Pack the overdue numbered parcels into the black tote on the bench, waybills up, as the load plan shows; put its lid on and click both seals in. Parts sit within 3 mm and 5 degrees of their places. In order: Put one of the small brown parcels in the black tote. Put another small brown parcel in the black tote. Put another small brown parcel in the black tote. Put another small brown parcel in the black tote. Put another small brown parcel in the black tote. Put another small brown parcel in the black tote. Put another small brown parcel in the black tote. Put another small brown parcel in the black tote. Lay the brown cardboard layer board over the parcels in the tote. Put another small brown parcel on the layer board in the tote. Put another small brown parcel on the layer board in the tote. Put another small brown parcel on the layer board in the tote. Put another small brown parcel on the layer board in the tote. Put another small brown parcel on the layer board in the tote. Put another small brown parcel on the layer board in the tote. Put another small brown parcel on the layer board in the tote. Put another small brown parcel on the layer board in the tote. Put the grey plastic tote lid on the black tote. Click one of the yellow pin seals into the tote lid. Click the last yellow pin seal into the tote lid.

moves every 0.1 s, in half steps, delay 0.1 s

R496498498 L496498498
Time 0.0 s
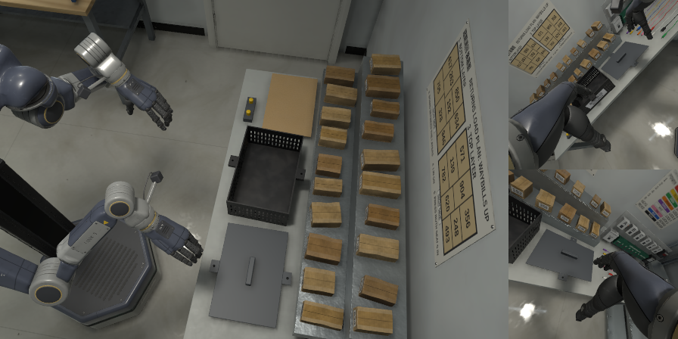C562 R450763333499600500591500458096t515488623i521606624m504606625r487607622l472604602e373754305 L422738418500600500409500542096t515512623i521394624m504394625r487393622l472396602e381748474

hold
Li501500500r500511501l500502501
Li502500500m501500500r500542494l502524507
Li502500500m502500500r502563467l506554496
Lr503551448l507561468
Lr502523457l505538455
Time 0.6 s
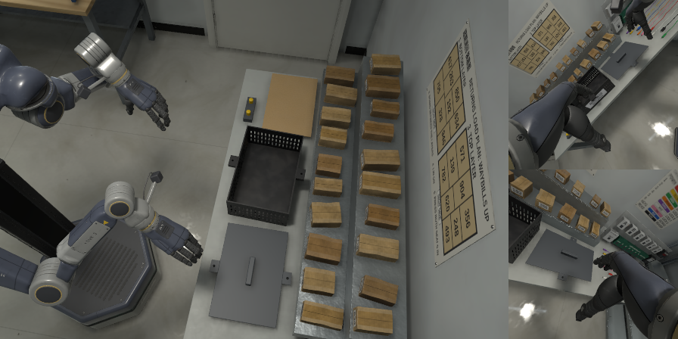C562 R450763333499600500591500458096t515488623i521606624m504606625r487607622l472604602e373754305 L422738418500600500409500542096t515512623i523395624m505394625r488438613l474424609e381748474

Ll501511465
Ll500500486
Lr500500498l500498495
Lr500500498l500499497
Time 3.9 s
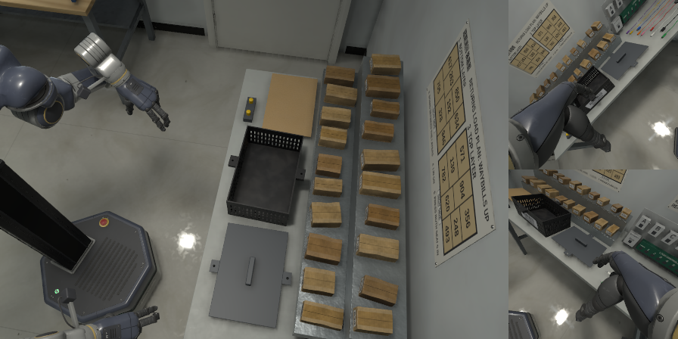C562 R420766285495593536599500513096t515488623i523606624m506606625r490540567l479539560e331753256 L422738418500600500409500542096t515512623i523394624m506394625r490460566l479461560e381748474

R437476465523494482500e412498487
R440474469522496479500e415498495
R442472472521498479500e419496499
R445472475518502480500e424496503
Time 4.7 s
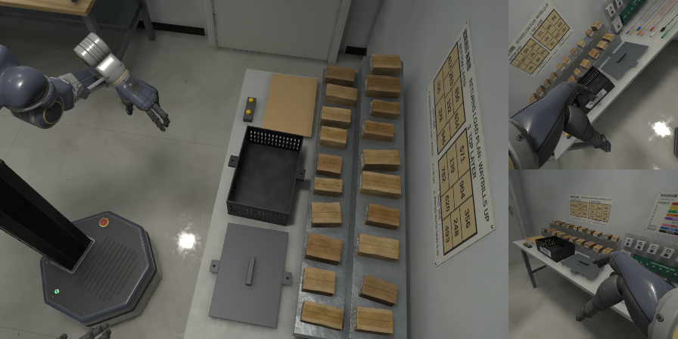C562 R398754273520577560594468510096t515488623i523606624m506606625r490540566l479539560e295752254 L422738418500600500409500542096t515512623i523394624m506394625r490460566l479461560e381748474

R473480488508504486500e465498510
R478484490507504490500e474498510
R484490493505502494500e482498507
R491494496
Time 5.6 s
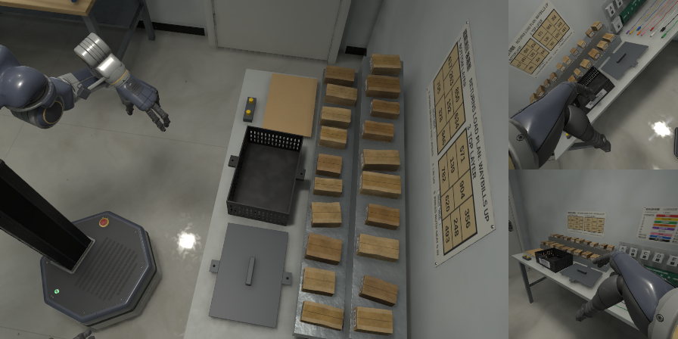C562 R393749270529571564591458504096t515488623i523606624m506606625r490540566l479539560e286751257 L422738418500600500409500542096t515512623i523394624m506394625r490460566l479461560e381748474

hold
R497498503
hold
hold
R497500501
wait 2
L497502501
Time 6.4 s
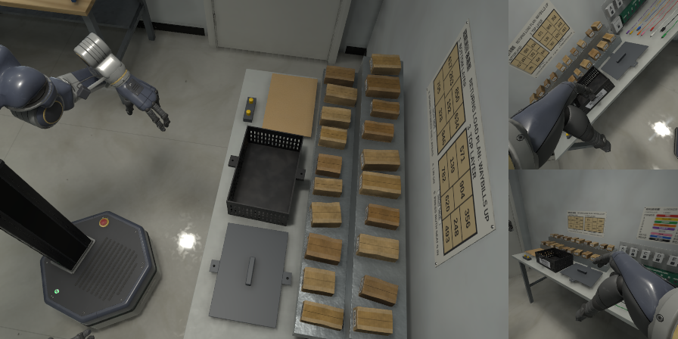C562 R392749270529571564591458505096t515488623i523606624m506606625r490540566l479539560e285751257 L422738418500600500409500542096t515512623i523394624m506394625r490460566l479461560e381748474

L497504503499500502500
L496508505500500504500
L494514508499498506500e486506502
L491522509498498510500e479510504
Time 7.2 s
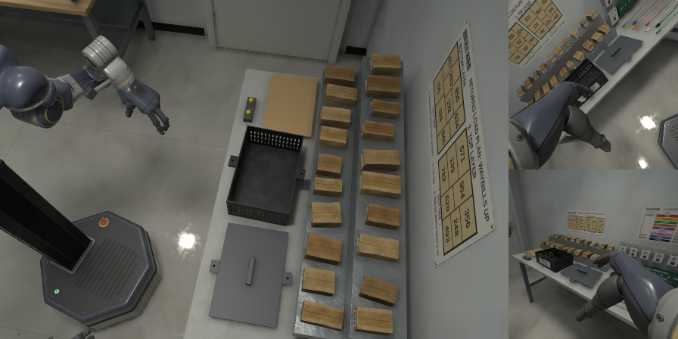C562 R392749270529571564591458505096t515488623i523606624m506606625r490540566l479539560e285752257 L419746421488599497409490541096t515512623i523394624m506394625r490460566l479461560e375751474

L480544511494496519500e458520496
L476546509490498522500e454522495
L472548505488498523500e450524493
L469552501488496523500e448526490
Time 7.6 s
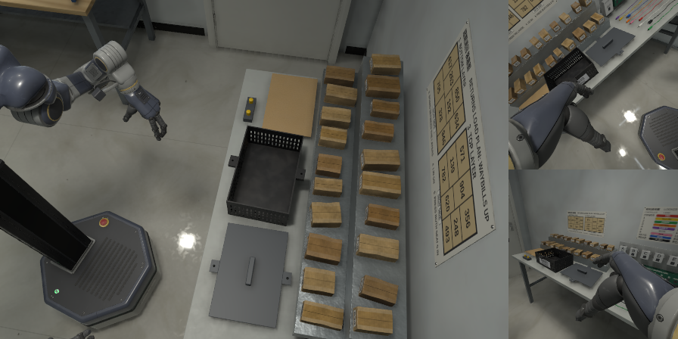C562 R392749270529571564591458505096t515488623i523606624m506606625r490540566l479539560e285751257 L414756422472596490411478540096t515512623i523394624m506394625r490460566l479461560e365756474

L466552498485496524500e446526484
L464552493480498524500e445528480
L462552487479498523500e443530475
L461552480477498522500e443530470
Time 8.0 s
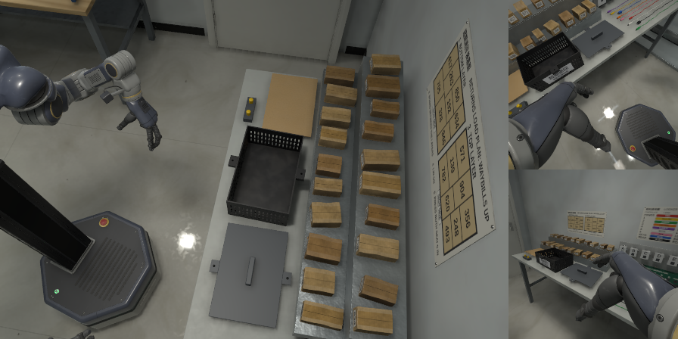C562 R392750270529571564591458505096t515488623i523606624m506606625r490540566l479539560e285751257 L406767420456587477415468542096t515512623i523394624m506394625r490460566l479461560e354762470

L459548473475498522500e444530464
L461544465471498520500e446530458
L462538457468498518500e451530454
L466534450467500516500e456532447
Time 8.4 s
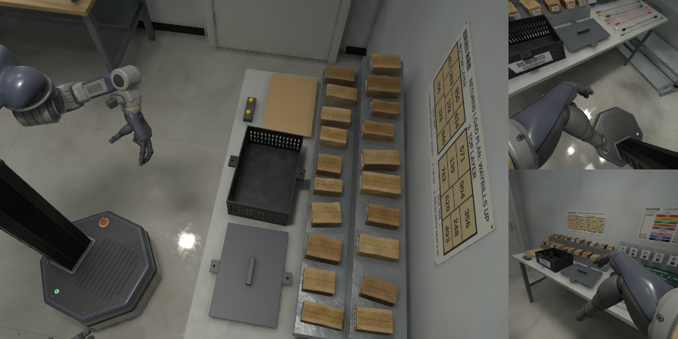C562 R392749270529571564591458505096t515488623i523606624m506606625r490540566l479539560e285751257 L397777412444572460420464548096t515512623i523394624m506394625r490460566l479461560e341769462

L471526443466500513500e460530443
L476518437462500511500
L482510433462500507500
L489502427461500504500e480530432
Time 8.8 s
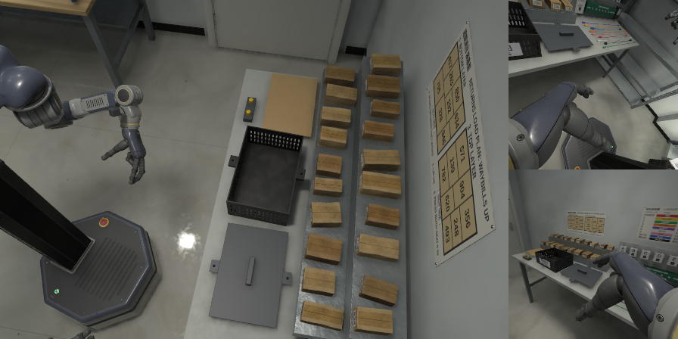C562 R392749270529571564591458505096t515488623i523606624m506606625r490540566l479539560e286751257 L391782398437552442423471557096t515512623i523394624m506394625r490460566l479461560e333775449

L496494426461500500500e489530427
L505484425460500495500e499528429
L513474427461500494500e508524433
L520466430463502490500e516522435
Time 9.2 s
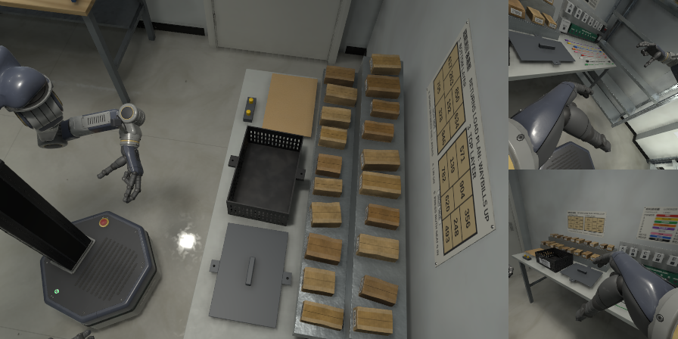C562 R392750270529571564591458504096t515488623i523606624m506606625r490540566l479539560e285752257 L392779381438534429423490563096t515512623i523394624m506394625r490460566l479461560e330782434

L524462436464502486500e526520437
L529456441466502483500e532520442
L533450447470502480500e540518450
L535448452473502477500e547514458
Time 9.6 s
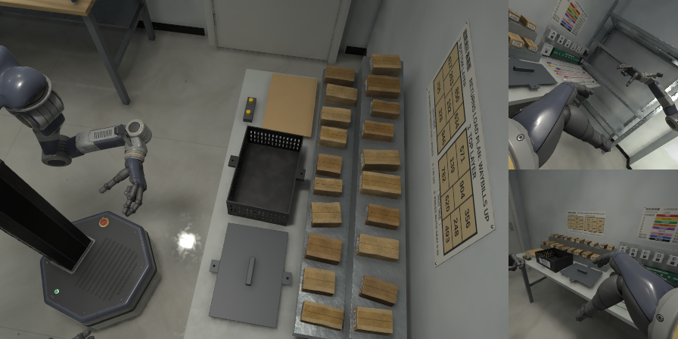C562 R392750270529571564591458504096t515488623i523606624m506606625r490540566l479539560e285752257 L398770366439521424425516564096t515512623i523394624m506394625r490460566l479461560e335786420

L536448459478502477500e553510465
L535448465481504474500e558508473
L535448472484504473500
L534452478487502475500
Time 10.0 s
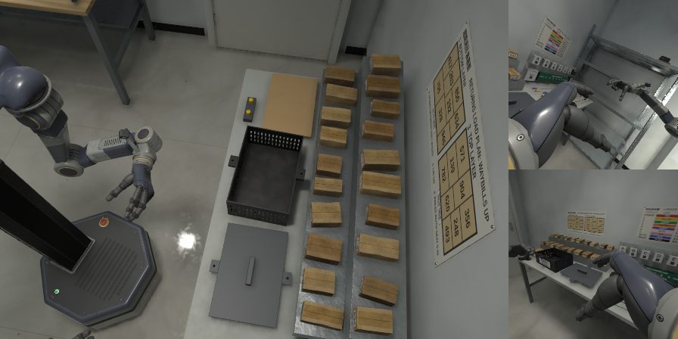C562 R392750270529571564591458504096t515488623i523606624m506606625r490540566l479539560e285751257 L406758357441520422432540562096t515512623i523394624m506394625r490460566l479461560e347789412

L532458482492502474500e561502501
L530464487496504474500e563498515
L531470494501502474500e564494524
L528480497504502476500e558492528
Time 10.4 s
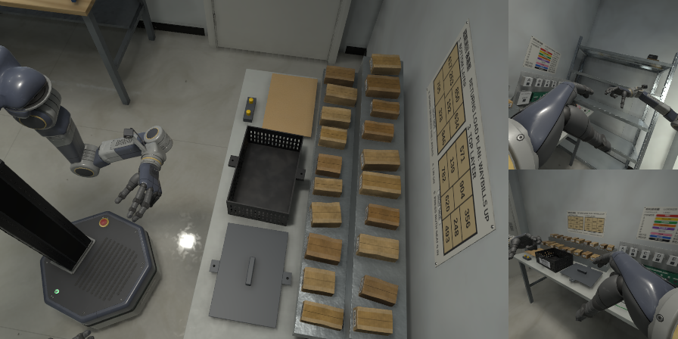C562 R392749270529571564591458504096t515488623i523606624m506606625r490540566l479539560e285752257 L414750353443528423443555562096t515512623i523394624m506394625r490460566l479461560e361789412

L524488500507502479500e553490534
L523494504508502482500e547486541
L523502508510502483500e541484545
L521512512514502484500e536482547
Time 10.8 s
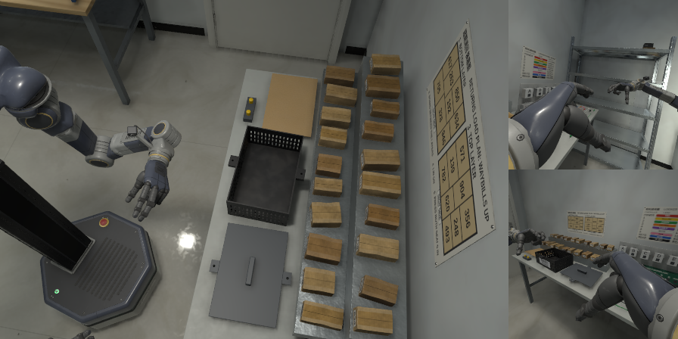C562 R392749270529571564591458504096t515488623i523606624m506606625r490540566l479539560e285752257 L420748353447541426453559566096t515512623i523394624m506394625r490460566l479461560e372787420

L519518515516500488500e530482551
L519522522516500489500e525480553
L517528525517500490500e519478555
L515532526518498493500e513478554
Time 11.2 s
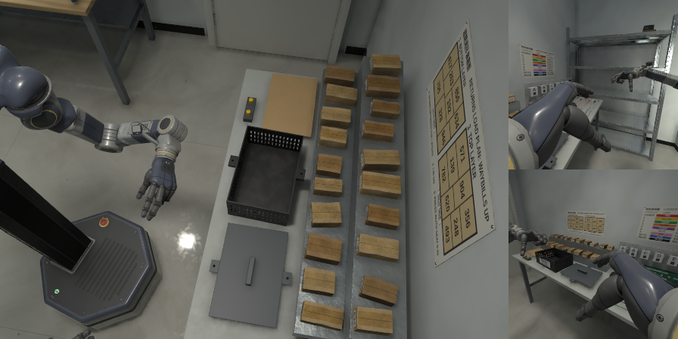C562 R392750270529571564591458504096t515488623i523606624m506606625r490540566l479539560e285752257 L425753357451555432459555573096t515512623i523394624m506394625r490460566l479461560e379783431

L514534528518498495500e508478552
L512536532517498497500e506476551
L509538533518498499500e500476548
L507538534518498499500e497478545
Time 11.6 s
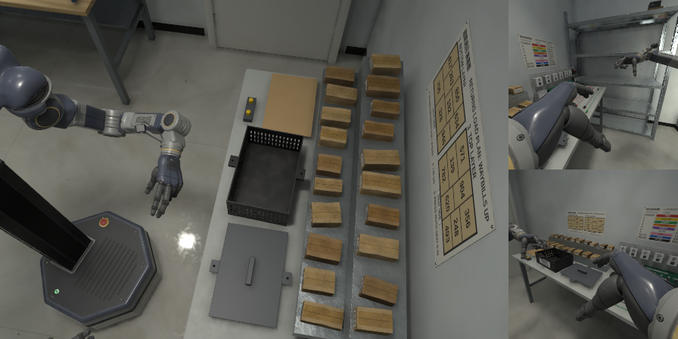C562 R392750270529571564591458505096t515488623i523606624m506606625r490540566l479539560e285752257 L428762364454565439459545579096t515512623i523394624m506394625r490460566l479461560e381778442

L505538533515498500500e496478542
L504536535514496502500e494480539
L502532534513496501500e492482533
L500530530513498501500e493482530
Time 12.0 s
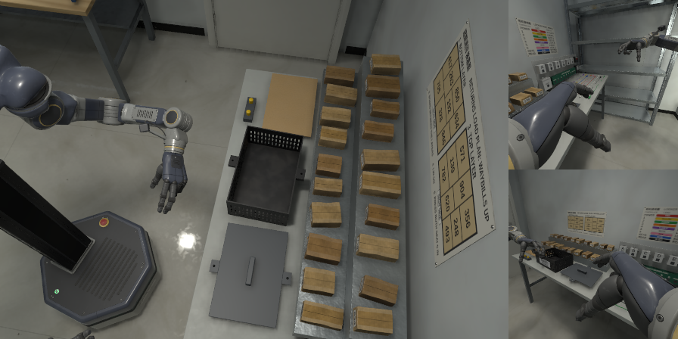C562 R392750270529571564591458504096t515488623i523606624m506606625r490540566l479539560e285752257 L429771371455571446457536583096t515512623i523394624m506394625r490460566l479461560e379773452

L499526528510498502500e494484524
L498522523508498501500e493486521
L497518521508498501500e494488517
L497514516505498502500e496490514
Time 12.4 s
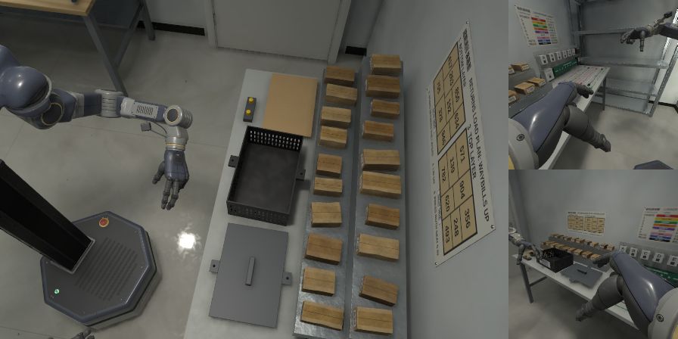C562 R392749270529571564591458505096t515488623i523606624m506606625r490540566l479539560e285752257 L429776377454574451455529585096t515512623i523394624m506394625r490460566l479461560e377770457

L499510513504500502500e498494510
L499506508502500501500e500496504
hold
hold
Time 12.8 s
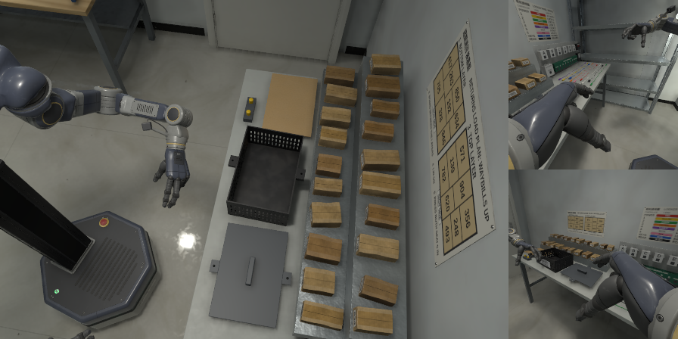C562 R392749270529571564591458505096t515488623i523606624m506606625r490540566l479539560e285752257 L429779379454575452454526585096t515512623i523394624m506394625r490460566l479461560e376769459

hold
hold
hold
L497498501
L497498503
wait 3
R497490501e500492500 L497490501e502490501
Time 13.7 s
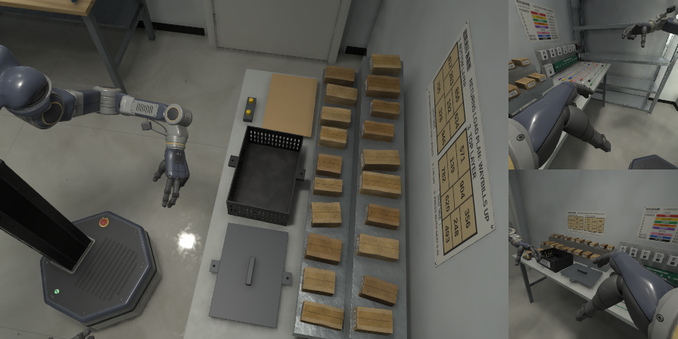C562 R392749270529571564591458505096t515488623i523606624m506606625r490540566l479539560e285752257 L429778379454575452454526585096t515512623i523394624m506394625r490460566l479461560e376769459

R497476501e500478500 L497476501e502476501
R497462501e500464500 L499464502e502464501
R497458501e500460500 L499460502e503460499
R499466502e499466502 L497466501e501464498
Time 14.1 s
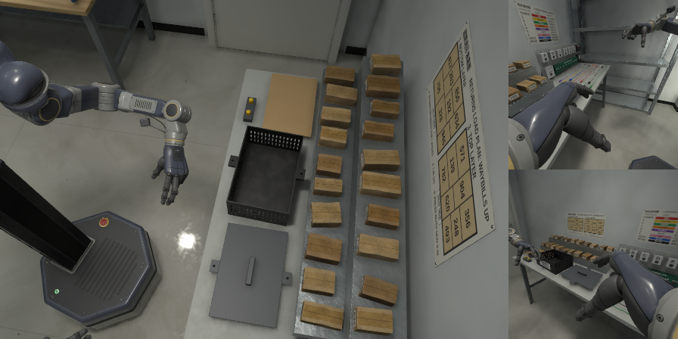C562 R392743270530571564591458504096t515488623i523606624m506606625r490540566l479539560e285747257 L429773379454575452454526585096t515512623i523394624m506394625r490460566l479461560e376764460

R499482502e499482502 L498482499e501480498
Re500496500
hold
hold
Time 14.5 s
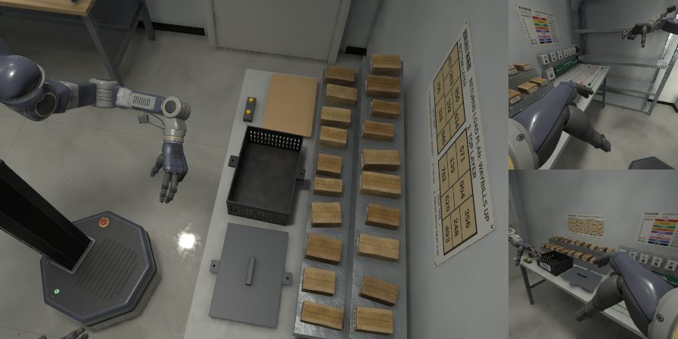C562 R392740270529571564591458504096t515488623i523606624m506606625r490540566l479539560e285742257 L429769379454575452454526585096t515512623i523394624m506394625r490460566l479461560e376759459

hold
hold
B502502501
B507507503
B513513506
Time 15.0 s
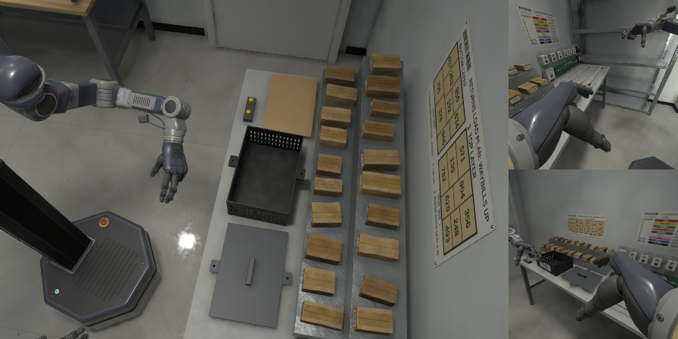C562 R393740270530571564591458505096t515488623i523606624m506606625r490540566l479539560e286742257 L429769379454575452454526585096t515512623i523394624m506394625r490460566l479461560e376759460

B519520509
B525526511
R504500506500500500500 B530532514
L502500505 B535536516
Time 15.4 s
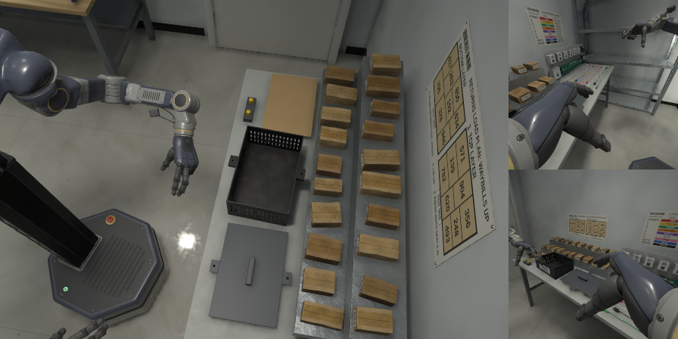C562 R405740276528571565590458507096t515488623i523606624m506606625r490540566l479539560e299742260 L439769386455575451452526584096t515512623i523394624m506394625r490460566l479461560e385759465

B539540518
R499498502 B542544519
B544547520
B546549521
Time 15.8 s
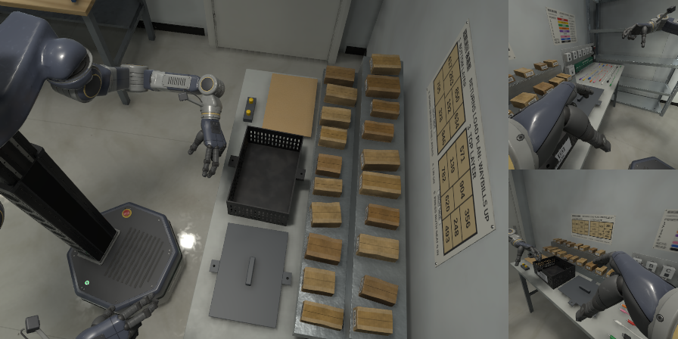C562 R433740290525570567590458511096t515488623i523606624m506606625r490540566l479539560e328743269 L461769402458575449448526581096t515512623i523394624m506394625r490460566l479461560e402759478

B547550522
B547550522
B547549522
B546548521
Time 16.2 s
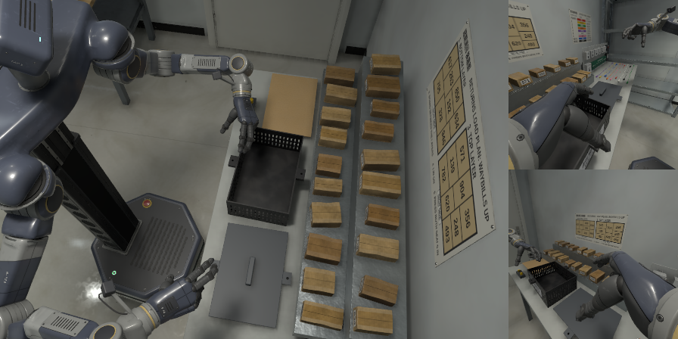C562 R466740310520571568589458517096t515488623i523606624m506606625r490540566l479539560e362743281 L487769423461575446442526577096t515512623i523394624m506394625r490460566l479461560e423759495

B544546520
B541543519
B537540518
B533535516
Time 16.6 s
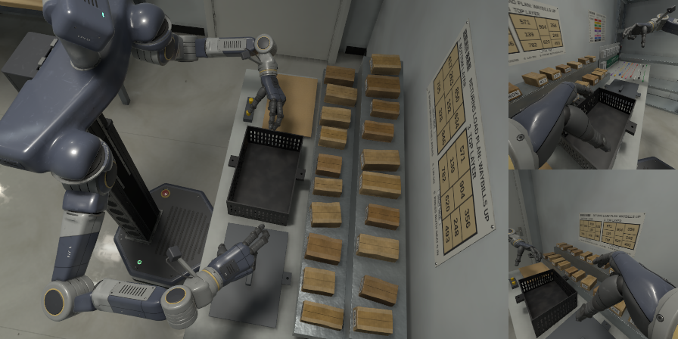C562 R496740330516571569588458523096t515488623i523606624m506606625r490540566l479539560e394743295 L509769444465575444438526574096t515512623i523394624m506394625r490460566l479461560e441759512

B528530513
B523524510
B518518508
B512512506
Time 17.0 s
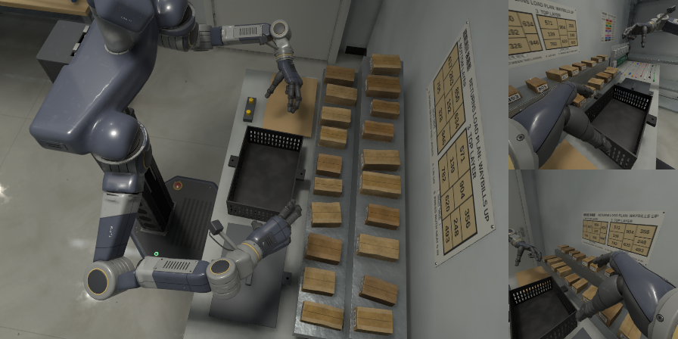C562 R515740345513571569587458527096t515488623i523606624m506606625r490540566l479539560e414743305 L524769460467574442435526571096t515512623i523394624m506394625r490460566l479461560e452759524

B506506503
hold
hold
hold
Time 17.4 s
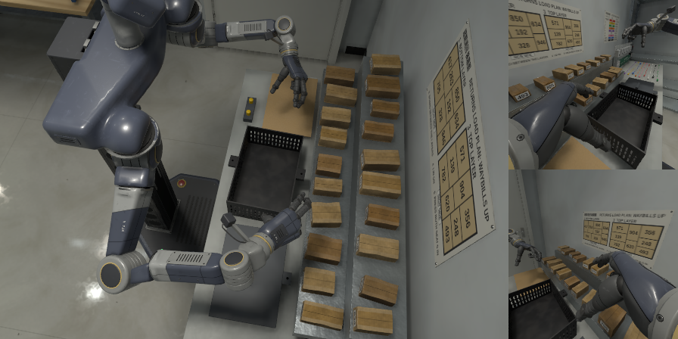C562 R520740348512571570587458528096t515488623i523606624m506606625r490540566l479539560e419743308 L527769463468574442434526570096t515512623i523394624m506394625r490460566l479461560e455759527

hold
hold
hold
hold
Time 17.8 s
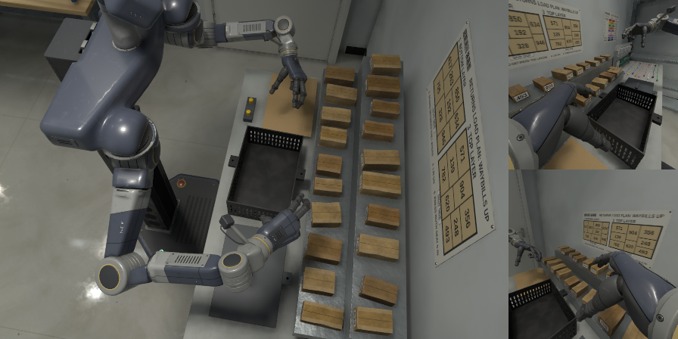C562 R519740348512571570586458527096t515488623i523606624m506606625r490540566l479539560e419743308 L527769463468575442434526570096t515512623i523394624m506394625r490460566l479461560e455759527

hold
L501500498502502496500t500498501i500503501m500502500
L507502494504504491500t500490501i500513501m500510500
L514502493507508485500t500489501m500512500
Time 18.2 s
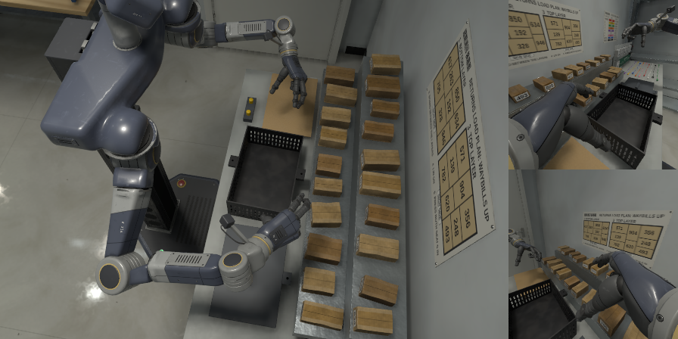C562 R519740348512571570586458527096t515488623i523606624m506606625r490540566l479539560e419743308 L527769463468575442435527571096t515512623i523395624m506394625r490460566l479461560e455759527

L520504489508512482500t500493501i501504500m500510500
L524506486512514477500t500495500i501501500
L526506485515514472500t500490501i500505500m500504500r500500499l500500499
L527506484513516471500t500498500i500502500m500501500l500501500
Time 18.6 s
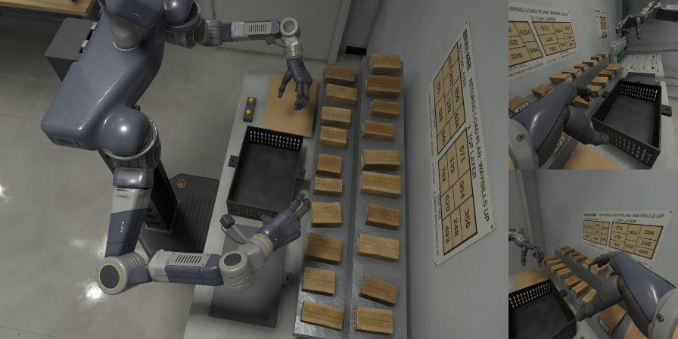C562 R519740348512571570586458527096t515488623i523606624m506606625r490540566l479539560e419743308 L532771461474583450445529578080t515501625i524405626m506407625r490460566l479461560e461758527

L527508484513516471500t500490501i500504501m500506500r500500499l500500499
L529508484513516471500t500503499i500498500m500499500r500500501l500500501
L529508484516516470500e532484501
L527508484516516470500e532484501
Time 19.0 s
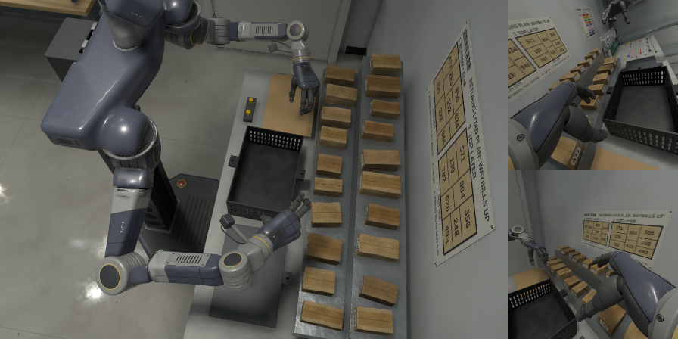C562 R519740348512571570586458527096t515488623i523606624m506606625r490540566l479539560e419743308 L539773457488592462461531587068t515493625i524410626m506411625r490460566l479461559e469755527

L527508484513516471500e529488498
L527508484513516471500t500501500r500500499
L529508484513516471500
L528508486513516471500
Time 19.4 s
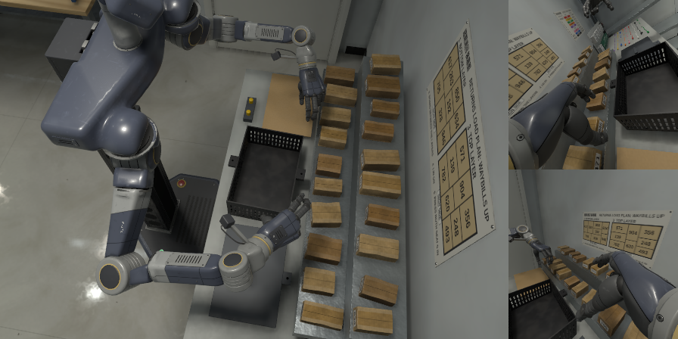C562 R519740348512571570586458527096t515488623i523606624m506606625r490540566l479539560e419743308 L546775454505596473479527594076t515499624i524407626m506407625r490460567l478461560e475752527

L526510485515516472500
L526510485516516470500
L527510484514516469500
L526510485513516471500
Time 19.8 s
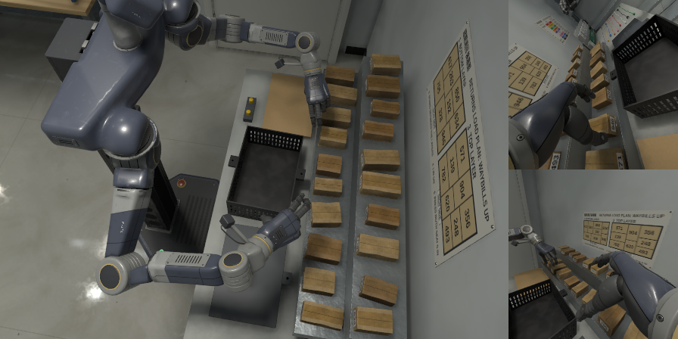C562 R519740348512571570586458527096t515488623i523606624m506606625r490540566l479539560e419743308 L553777451523596482497519598076t515499624i524407626m506407625r490460566l478461560e480751525

L528510486513516471500
L528514486512514473500e519492491
L528522486513514475500
L532530488509512480500
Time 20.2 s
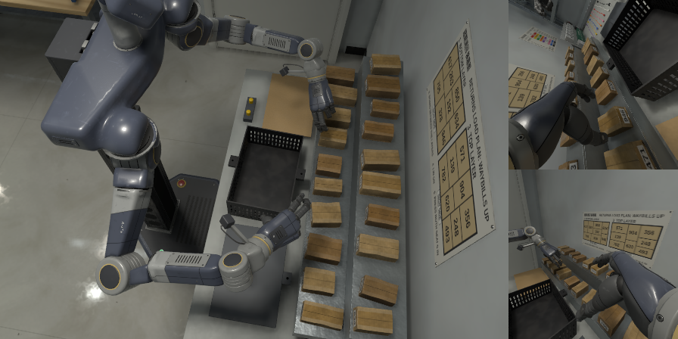C562 R519740348512571570586458527096t515488623i523606624m506606625r490540566l479539560e419743308 L561780448541590488511508599076t515499624i524407626m506407625r490460566l478461560e484750523

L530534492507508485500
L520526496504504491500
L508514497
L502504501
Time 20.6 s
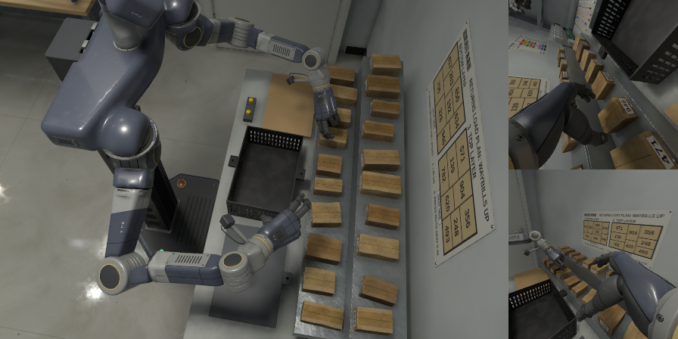C562 R519740348512571570587458527096t515488623i523606624m506606625r490540566l479539560e419743308 L568786446551586490519500598076t515499624i524407626m506407625r490460566l478461560e487751520

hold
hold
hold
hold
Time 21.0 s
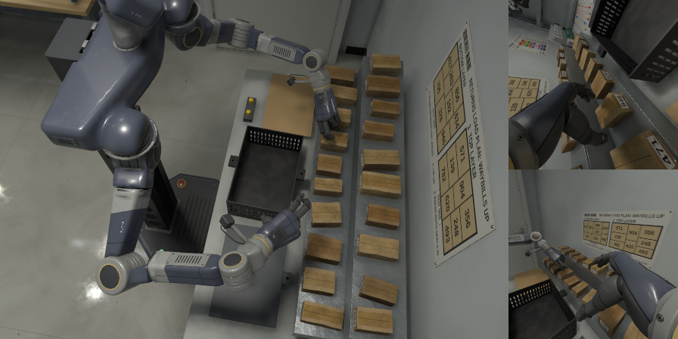C562 R519740348512571570586458527096t515488623i523606624m506606625r490540566l479539560e419743308 L568787446551585490519500598076t515499624i524407626m506407625r490460566l478461560e487751519

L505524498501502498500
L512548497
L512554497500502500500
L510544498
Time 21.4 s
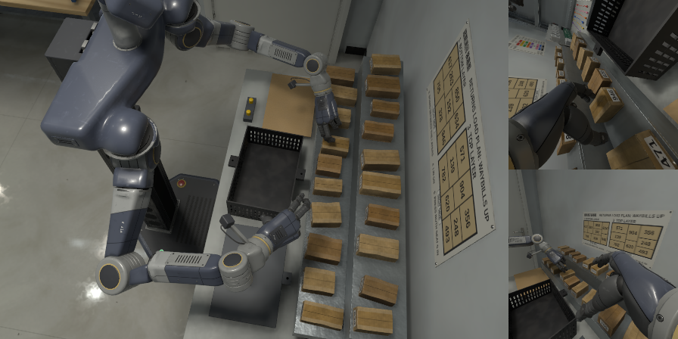C562 R519740348512571570586458527096t515488623i523606624m506606625r490540566l479539560e419743308 L570792445552585490520500598076t515499624i524407626m506407625r490460566l478461560e488753517

L504534500e504504491
L504534502e505502494
L505532502506500501500i505504501e505502494
L504532502i506506501e504502495
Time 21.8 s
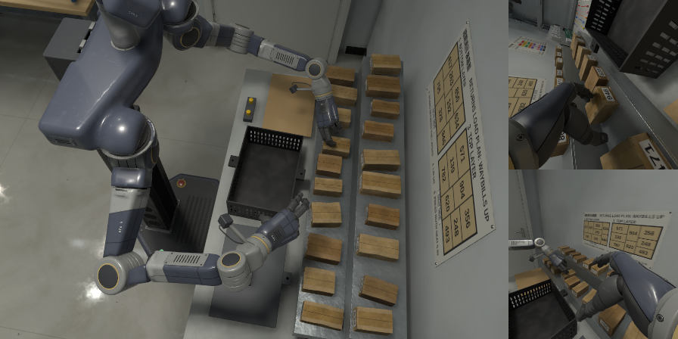C562 R519740348512571570586458527096t515488623i523606624m506606625r490540566l479539560e419743308 L571796445552584487520503598079t515499624i519403624m506407625r490460566l478461560e488754515

L504532500i507507501
Li507508502
Li508509502
Li508510502
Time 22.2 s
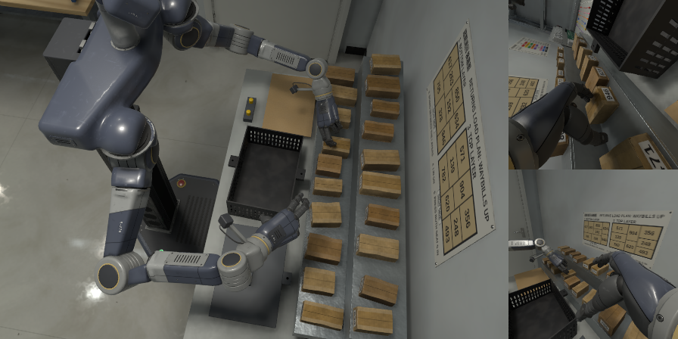C562 R519740348512571570586458527096t515488623i523606624m506606625r490540566l479539560e419743308 L571796445552584485521505598079t515499624i519403624m506407625r490460566l478461560e488754515

Lt500495500i506511501m501504500
Lt500487500i504517501m501512500
Lt500487500i504516501m500512500
Lt500490500i504516501m500511500
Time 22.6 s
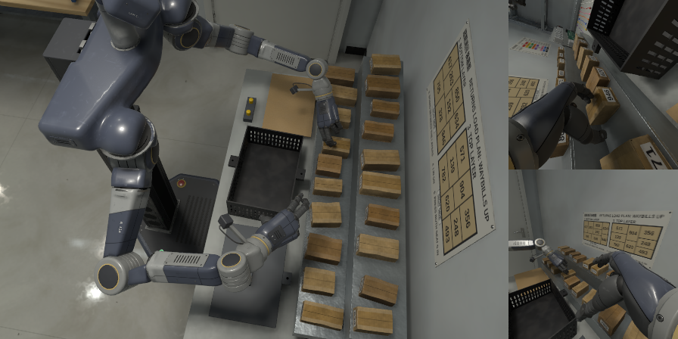C562 R519740348512571570586458527096t515488623i523606624m506606625r490540566l479539560e419743308 L571796444552584484521506598065t515491624i520406624m506415625r490460566l478461560e488754515

L503532508t500497500i504516501m500505500
Lt500498500m500504500
Lt500498500i505508501
hold
hold
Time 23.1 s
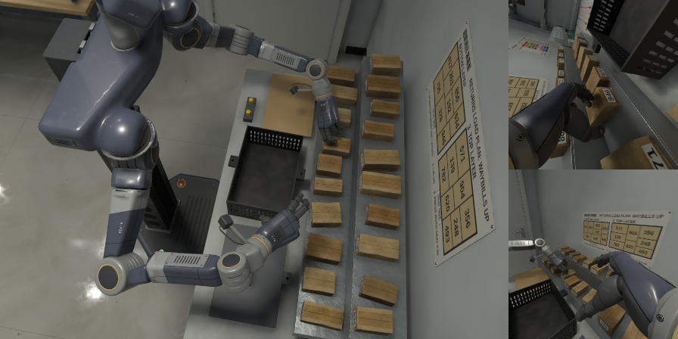C562 R519740348512570570586458527096t515488623i523606624m506606625r490540566l479539560e419743308 L571796444552584485520505598053t515484624i519410624m506423625r490460566l478461560e488754515

Li505513501
Lt500497500i505506502m501502500l500500499
Lt500492499i504509502m500504499r500500498l500500497
Lt501487498i504511501m500507498r500500497l501500497
Lt501488498i504513501r500500497l501499497
